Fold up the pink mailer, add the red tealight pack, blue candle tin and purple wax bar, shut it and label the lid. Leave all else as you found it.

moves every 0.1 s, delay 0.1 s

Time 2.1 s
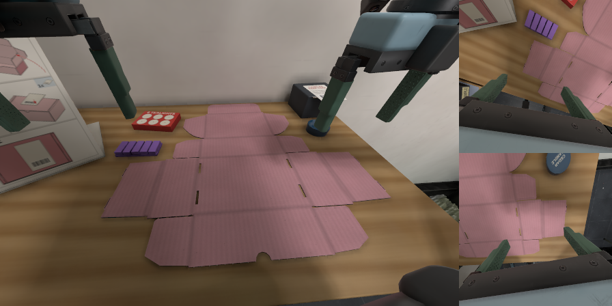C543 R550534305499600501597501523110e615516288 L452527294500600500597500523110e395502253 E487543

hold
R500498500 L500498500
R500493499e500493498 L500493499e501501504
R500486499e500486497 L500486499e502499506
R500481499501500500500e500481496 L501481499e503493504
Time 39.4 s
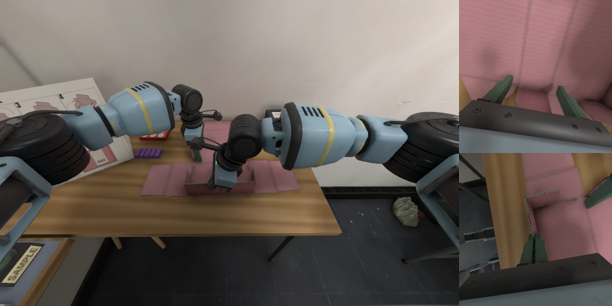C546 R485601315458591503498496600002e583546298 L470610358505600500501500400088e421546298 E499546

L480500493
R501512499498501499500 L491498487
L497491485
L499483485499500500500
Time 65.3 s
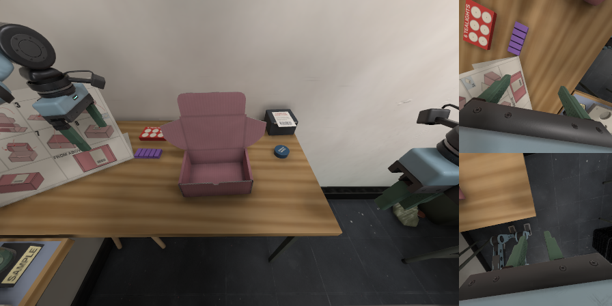C546 R578571286499600501600501502035e641532244 L402574338500600499516499401097e373531268 E499546

hold
B505500495
B517501482
B532501465
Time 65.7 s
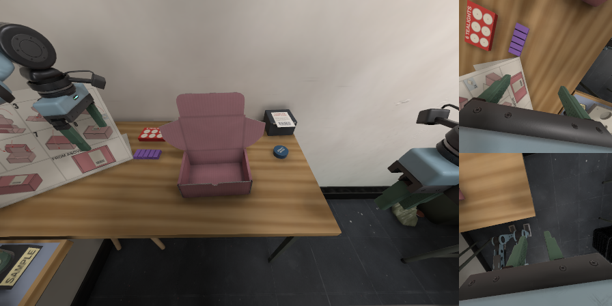C546 R578571286499600501600501502035e641532245 L402574338500600500516500401097e372531267 E499546

B543501453
B546501451
B540501457
B526501472
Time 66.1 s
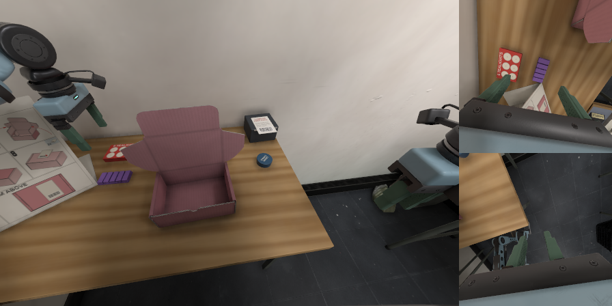C546 R578571285499600501600501502035e641532243 L402574337500600499516499401097e372531262 E499546

B510500489
hold
hold
hold
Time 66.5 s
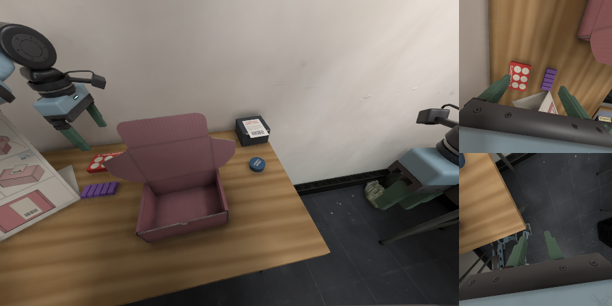C546 R578571286499600501600501502035e641532245 L402574338500600499516499401097e373531269 E499546

hold
hold
hold
L494513503
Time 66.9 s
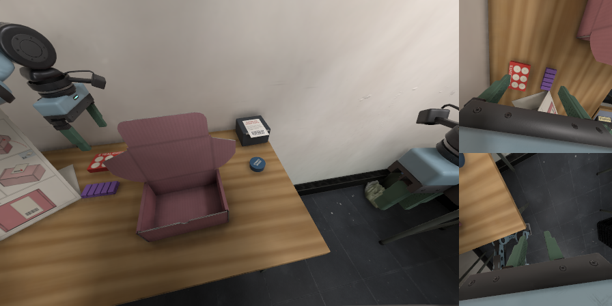C546 R578571286499600501600501502035e641532244 L402574338500600499516500401097e373531268 E499546

L488528507
L482539511
L478543513
L475541515
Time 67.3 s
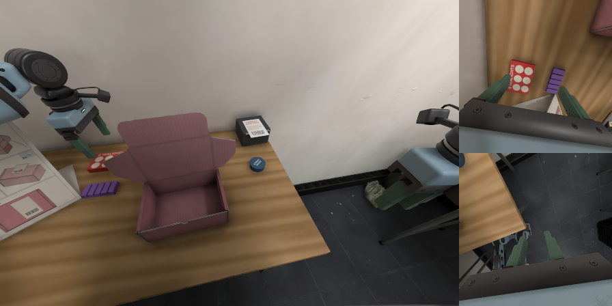C546 R578571286499600501600501502035e641532244 L396587341500600499516499401097e372535268 E499546

L473534516e505511507
L477524514e506505507
L482516511e505506505
L490508506e503504503
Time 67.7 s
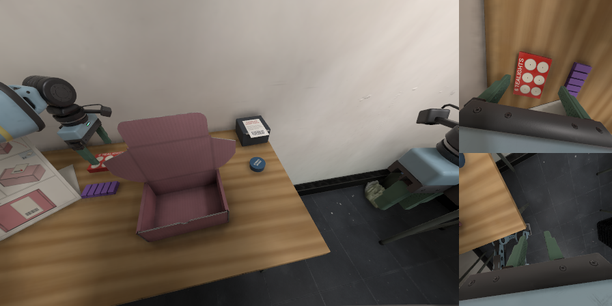C546 R578571286499600501600501502035e641532244 L385600347500600499516499401097e374540271 E499546

L496503502
hold
hold
hold
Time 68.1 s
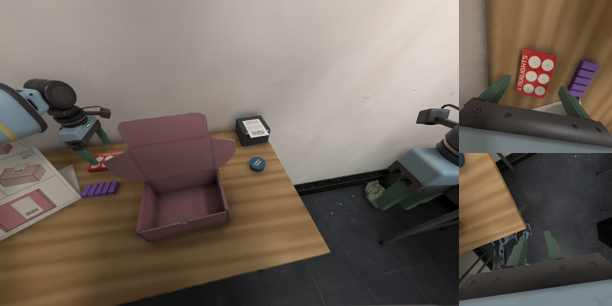C546 R578571286499600501600501502035e641532244 L383602348500600499516499401097e375542272 E499546

hold
hold
L500499500
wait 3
L499511499500501500497
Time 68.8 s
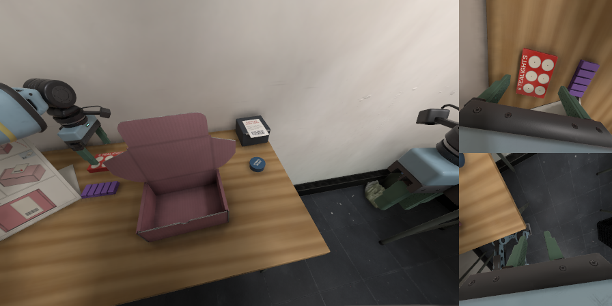C546 R578571286499600501600501502035e641532244 L383602348500600499516499401097e375542272 E499546

L499522499
L499526500500500500497
L499523501
L500519500500500500497
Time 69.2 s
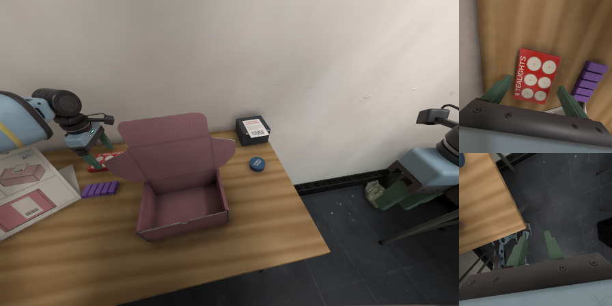C546 R578571286499600501600501502035e641532244 L383609348500600499515499401092e375545272 E499546

L500514500
L500507500
hold
hold
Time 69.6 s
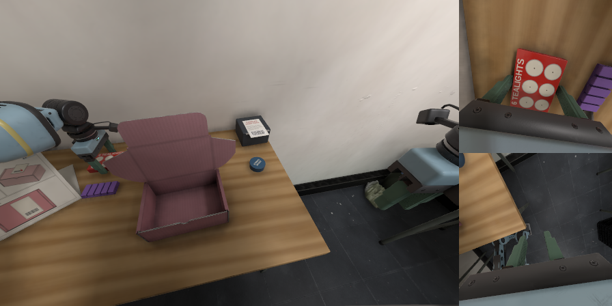C546 R578571286499600501600501502035e641532244 L383615348500600499515499401089e376548273 E499546

L500499500500500500497
hold
L500500500500500500497
hold
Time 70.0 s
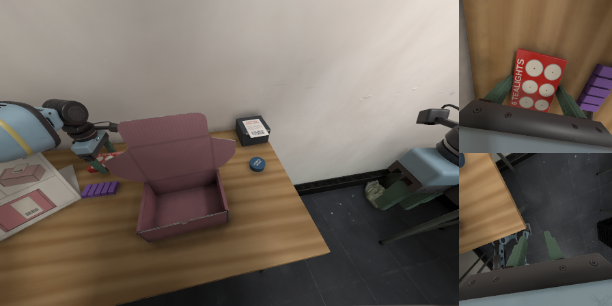C546 R578571286499600501600501502035e641532244 L383615348500600499515499401086e376548273 E499546

L500500500500500500497
hold
L500500500500500500497
hold
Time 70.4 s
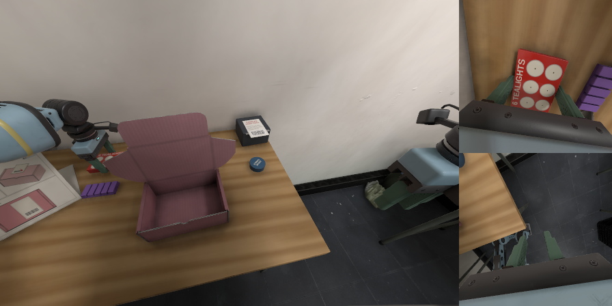C546 R578571286499600501600501502035e641532244 L383615348500600499515499401080e376548273 E499546

L500500500500500500497
hold
L500498500
L500485500500500500497
L500471500
L500468500e498486497
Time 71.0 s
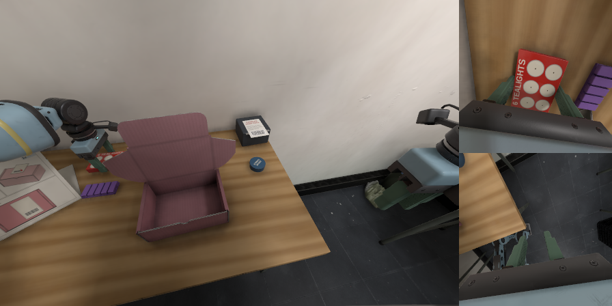C546 R578571286499600501600501502035e641532244 L383613348500600499515499401078e376547272 E499546

L500474500e500486500
L500485500
L500494500
hold
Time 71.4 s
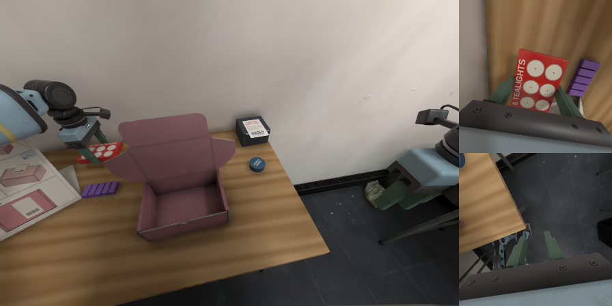C546 R578571286499600501600501502035e641532244 L383602348500600499515499401078e375542272 E499546

L500499500
hold
hold
L508495488500499500500
L517490475
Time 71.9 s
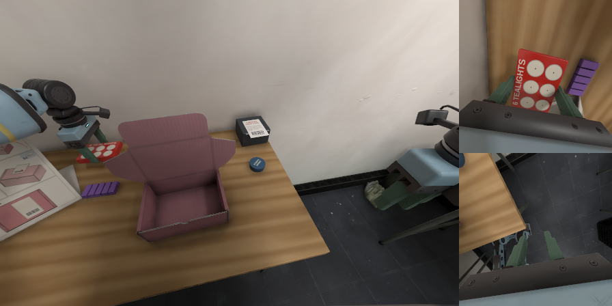C546 R578571286499600501600501502035e641532244 L383602347500600499516499401078e375542272 E499546

L522486463500498500500
L524486454500497500500
L522488446
L519490441e477496460
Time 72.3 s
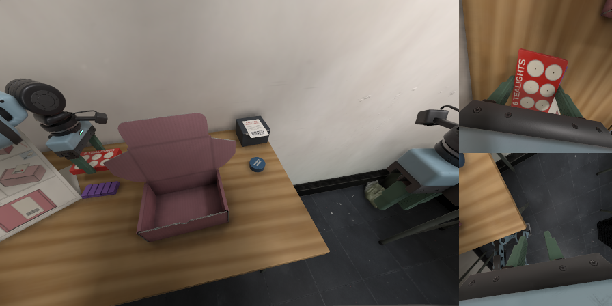C546 R578571286499600501600501502035e641532244 L393596330499600500519500402078e367540261 E499546

L517490440500499499500
L517491439499498499500
L519491440
L525492445499499500500
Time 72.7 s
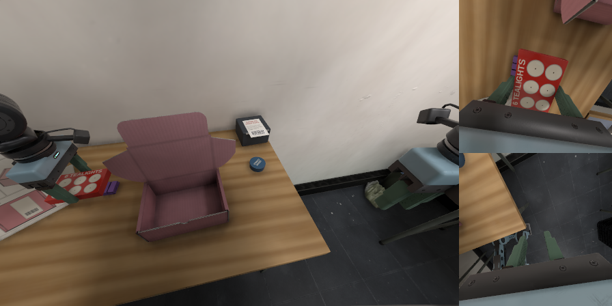C546 R578571286499600501600501502035e641532244 L401591304500600500521500402078e358540243 E499546

L538494459499499500500
L551496476499499500500
L557497495e516489544
L558499509e525486556
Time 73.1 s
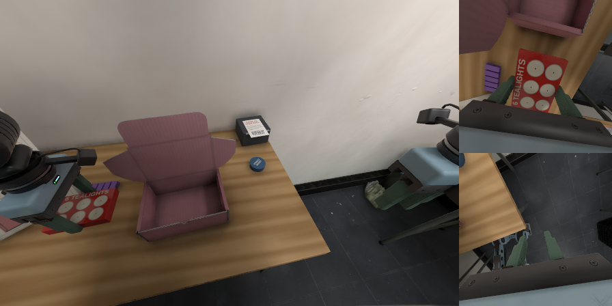C546 R578571286499600501600501502035e641532244 L416589290500600500522500402078e357540241 E499546

L559500515499499499500e532488559
L559500516e537492557
L558499516e543492553
L557501516e544494547
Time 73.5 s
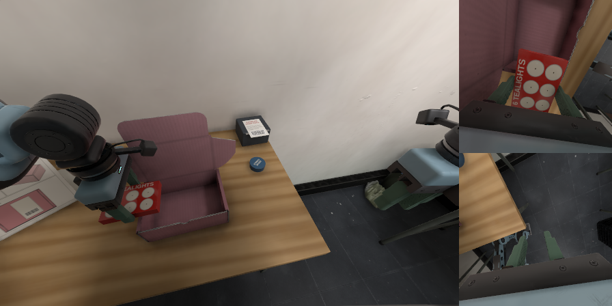C546 R578571286499600501600501502035e641532244 L445589296500600499523499403078e371535266 E499546

L551510515e543499540
L542520512501499500500e537506530
L527532507e526515520
L513538504e512519510
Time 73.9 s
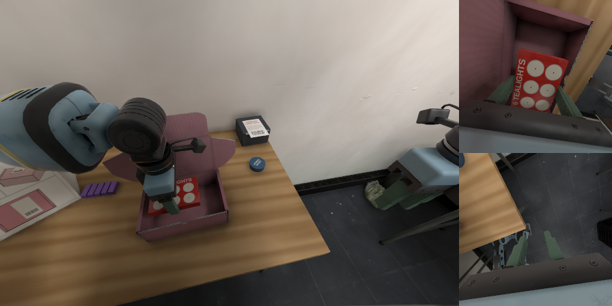C546 R577571286499600501600501502035e641532244 L466595301500600500524500403078e389534284 E499546

L504539502e504520504
L501534500e502518502
L500526500e501514501
L500515500
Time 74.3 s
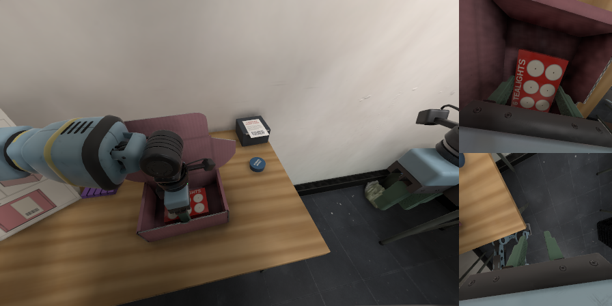C546 R578571286499600501600501502035e641532244 L468611302500600500524500403078e394542287 E499546

L500506500
hold
hold
hold
L500500500500500500511
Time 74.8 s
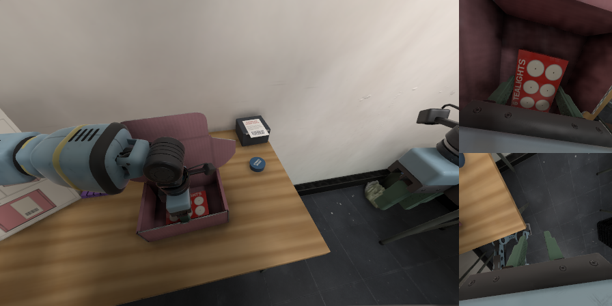C546 R578571286499600501600501502035e641532244 L468614302500600500524500403078e394545287 E499546

hold
hold
hold
L499492500
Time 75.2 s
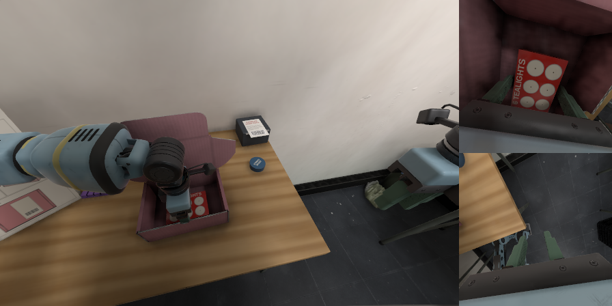C546 R578571286499600501600501502035e641532244 L468614302500600500524500403089e394545287 E499546

L499478500
L500464500
L501454500
L491454497499501500474e491474492
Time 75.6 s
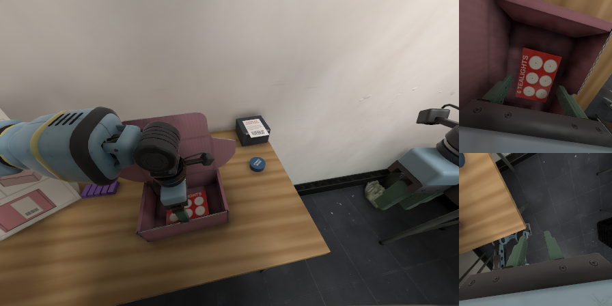C546 R578571286499600501600501502035e641532244 L468602302500600500524500403089e393540287 E499546

L475462493
R491504510500499500540 L458475489500501500500
R475511528500497500540 L446491485
R464517541500495500536 L439500483500501500500
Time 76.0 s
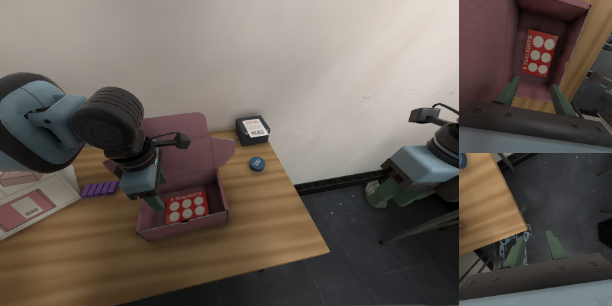C546 R575572289498600501600501503049e640532246 L454588299500600500522500403063e383532279 E499546

R461518544500494500500 L438502483e454506443
R461518543500494500500e466493548 L438501483500502500500
R461518544501494500500 L438501482
R461518545501494500500 L438503489499501501500
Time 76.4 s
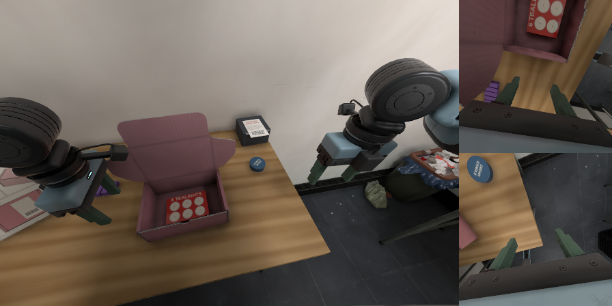C546 R558580308499600500599501511078e627529268 L427588291501600500520500402063e363536254 E499546

R461519545501495500500 L439505502499502501500
R462519545501495500500 L447507520
R462519544501495500500e455505531 L460509540500502500500
R464520541501495500500 L472513551
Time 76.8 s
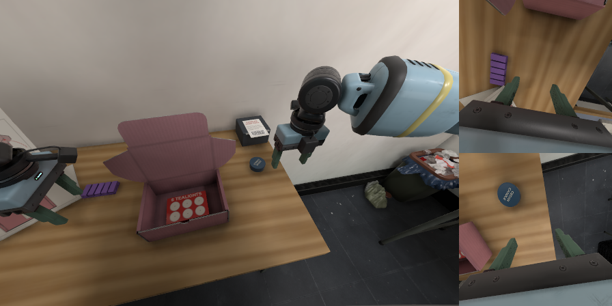C546 R541588328499600500598501519078e609531286 L402591295501600499518499402063e355541234 E499546

R468522537 L480518551501501501500
R474522531501498500500 L486521543501501501500e509499528
R481519523 L490519533
R489513514 L494513521
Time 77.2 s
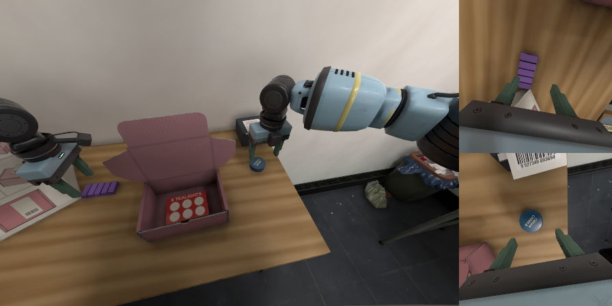C546 R528597342499600500597501524078e591536295 L393599314500600499516499401063e359541244 E499546

R495506507 L499507510
hold
L500500501
hold
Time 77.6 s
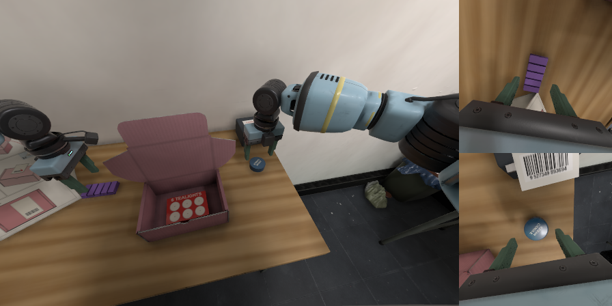C546 R525600345499600501597501524078e586538297 L392601318500600499516499401063e360542249 E499546

hold
hold
R500511500500500500492
R500523500
R500527500
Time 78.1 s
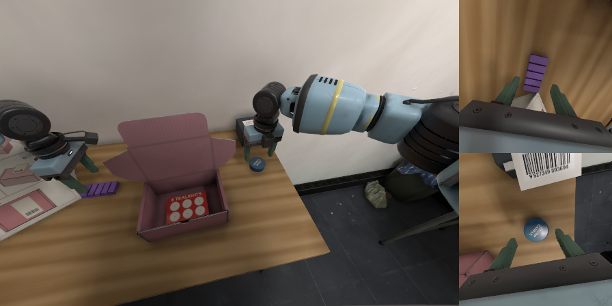C546 R526603345499600501597501524071e586539297 L392602318500600500516500401063e360542249 E499546

R500523501
R500518500
R500513500e499504500
R500507500e498500501
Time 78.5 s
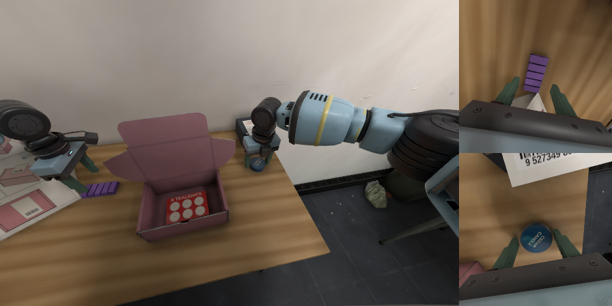C546 R526612345499600501597500524070e585545298 L392602318500600500516500401063e360542249 E499546

R500502500
hold
R500500500500500500487
R500500500
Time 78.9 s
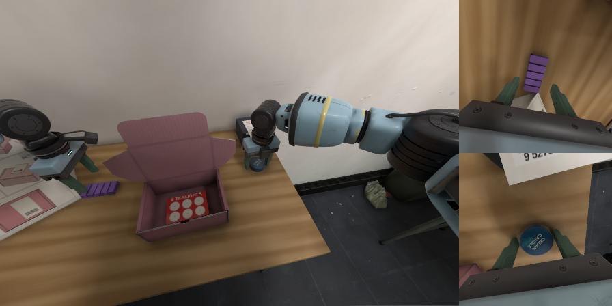C546 R526613345499600501597500524070e585544298 L392601318500600500516500401063e360542249 E499546

hold
hold
R500497500
R500485500
R500472500
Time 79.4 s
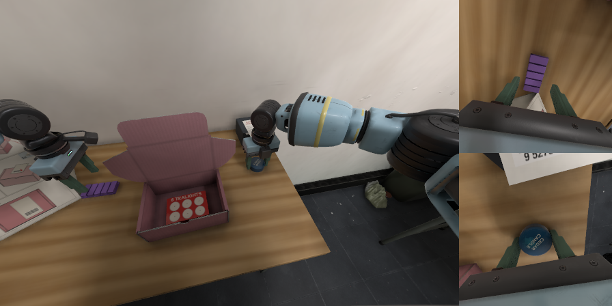C546 R525613345499600501597500524059e585544298 L392601318500600500516500401063e360542249 E499546

R500469500
R500474500
R500484500
R500494500
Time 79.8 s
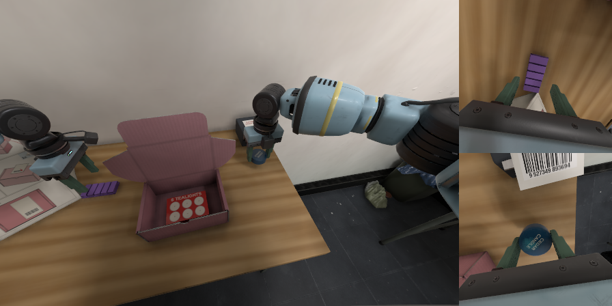C546 R526601345499600501597501524059e586539297 L392601318500600500516500401063e360542249 E499546

hold
hold
hold
R503493485e511492496
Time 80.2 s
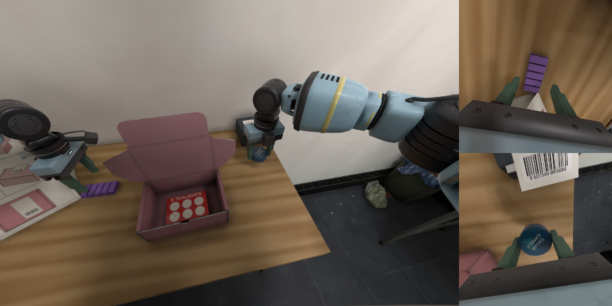C546 R526599345499600501597501524059e586538297 L392601318500600500516500401063e360542249 E499546

R506486468e523486491
R508480455e529486488
R505479448e527487488
R490480449e511486493
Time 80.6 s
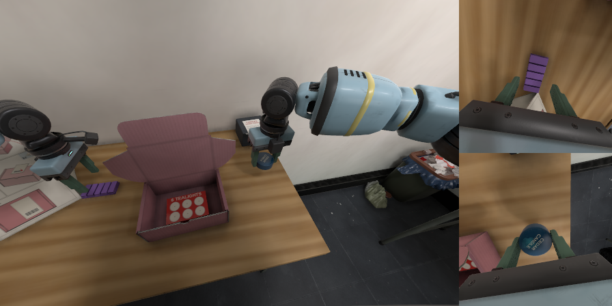C546 R527594333499600501597500524059e594534294 L392602318500600500516500401063e360542249 E499546

R471483454e490487502
R455490466e468491511 L500501500
R446496478e456493514
R442499485e447497514
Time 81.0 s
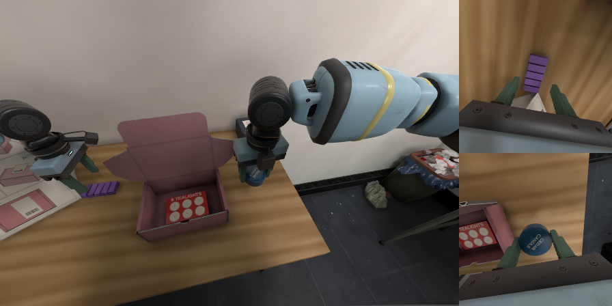C546 R513587313500600501597500524059e591528294 L392601318500600500516500401063e360542249 E499546

R441500487e445500511
R442502488e445501507
R446508488e448503503
R458520491
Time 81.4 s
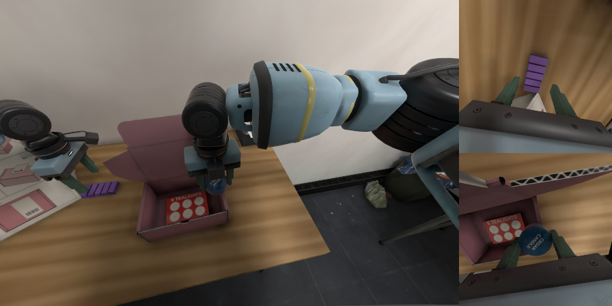C546 R488588307500600501597500524059e567528299 L392602318500600500516500401063e360542249 E499546

R473533494
R487536498
R497534500
R500525500
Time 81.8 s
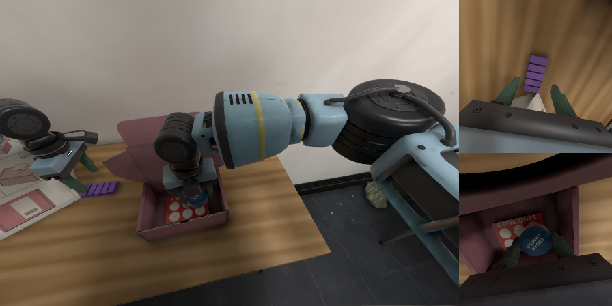C546 R477601305500600500597500524059e553534300 L392601318500600500516500401063e360541249 E499546

R501515500
R500507500
hold
hold
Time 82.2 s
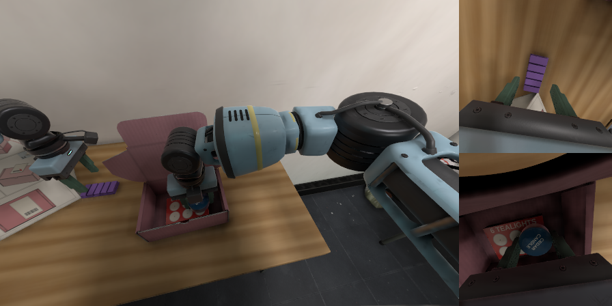C546 R477607305499600501597500524059e553539300 L392601318500600500516500401063e360542249 E499546

hold
R500500500500500500511
Re500497500
Le500497500
hold
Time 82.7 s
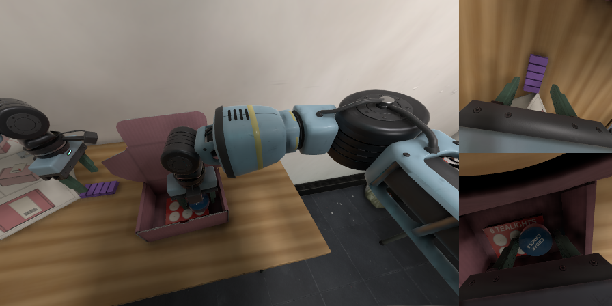C546 R477607305499600501597500524070e553538300 L392601318500600500516500401063e360541248 E499546

R500492501
R501480500
R501464500
R502454500
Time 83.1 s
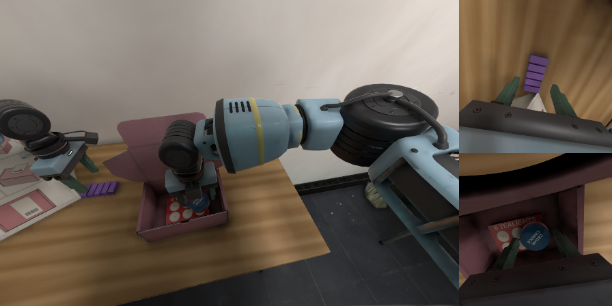C546 R478601305499600501597500524070e553536300 L392601318500600500516500401063e360541249 E499546

R512453504502494503462
R530461510504485507500e545481498
R546469514506479509500e564487495
R552474516508475511500
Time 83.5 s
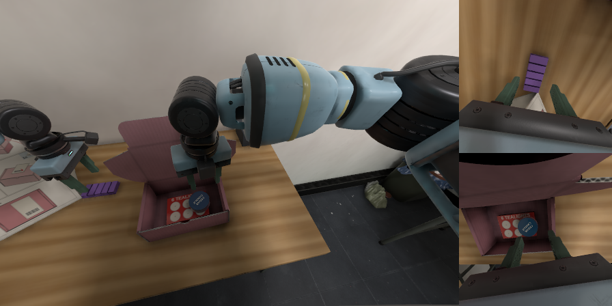C546 R487583308492600505592506538043e564527299 L392602318500600500516500401063e360541249 E499546

R553477517509474511500 L500506500500500500492
R553477517508474511500 L499516499
R553477517508474511500e566511472 L498524499
R553478517508474511500e560512468 L499525499
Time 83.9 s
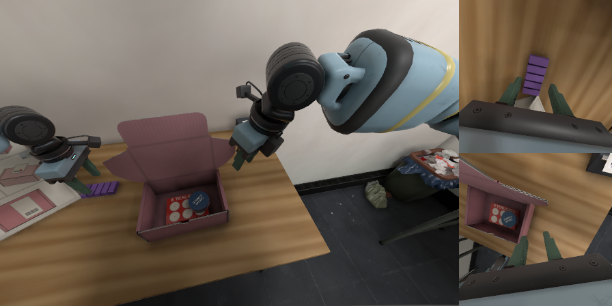C546 R510572315471595511568512572032e596529292 L392606318500600500516500401055e360542249 E499546

R549479516508476510500 L500521499
R541483513507480508500 L500516500
R527489509505486505500 L500511500500501500487
R511495504502494502500
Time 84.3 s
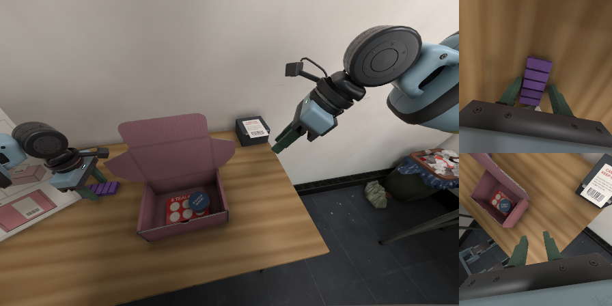C546 R530564321455589510540510591032e618535279 L392615318500600500516500401054e360545249 E499546

R502499501 L499501500500500500500
hold
R500500500500500500500 L499492500
R499500500 L500478500500500500497
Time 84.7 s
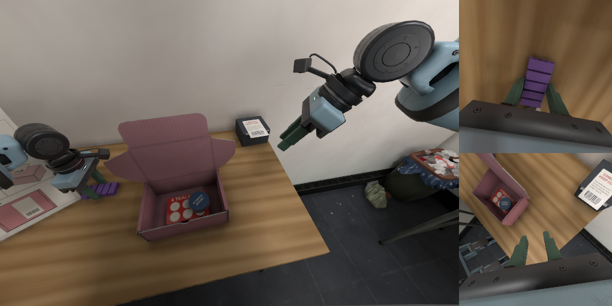C546 R532563322454588509537510592032e620536278 L392615318500600500515500401045e360545250 E499546

L500469500
L500470500
L499478500
L500489500
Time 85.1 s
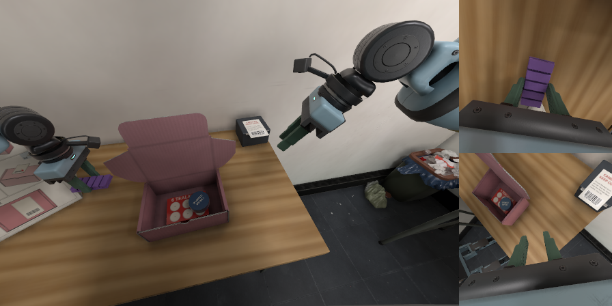C546 R532563322454588509537510592032e620536278 L392603318500600500515500401044e360543248 E499546

hold
hold
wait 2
L506494486500492500500
L512488469500483500500
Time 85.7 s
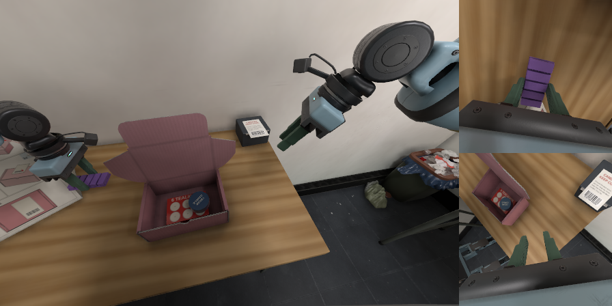C546 R532563322454588509537510592032e620536278 L392602318500600500515500401044e360542248 E499546

L516483456500476500500
L520481449500471500500
L526482452499468500500
L531484461499467500500
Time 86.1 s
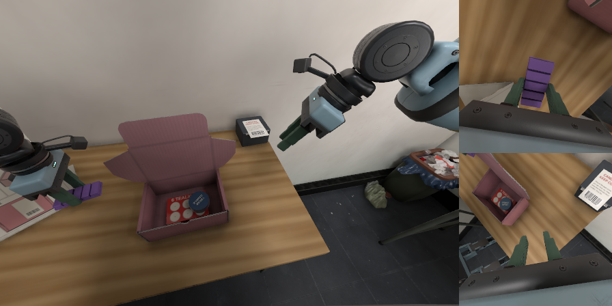C546 R532563322454588509537510592032e620536278 L399595300500600501548501412044e356542237 E499546

L537488475499467500500
Re500500501 L543492488499467499500e507492525
L549496502499467499500e515488541
L553498511500467500500
